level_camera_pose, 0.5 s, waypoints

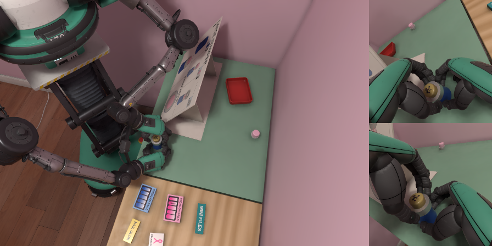R -93 921 373, 2 60 80, 100 -1 -2, 31, tips 15 23 124, 25 69 126, 7 69 125, -10 43 56, -22 41 51. L -94 879 380, -1 100 0, -100 -1 -9, 42, tips 16 -17 124, 24 -74 126, 6 -75 125, -10 -43 56, -22 -42 51. Base. Camera 939, 1 89 46, 100 -2 0
R477730343502560580600499498031t500500500i500500500m500500500r500500500l500500500 L477720345499600500400499491042t500500500i500500500m500500500r500500500l500500500 B500500500

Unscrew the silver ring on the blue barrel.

R477731344502560580600500498016t502528491i497484495m499486494l501499501 L477720345499600501444499583047t499501500i499496500m500497500r501504507l501502508
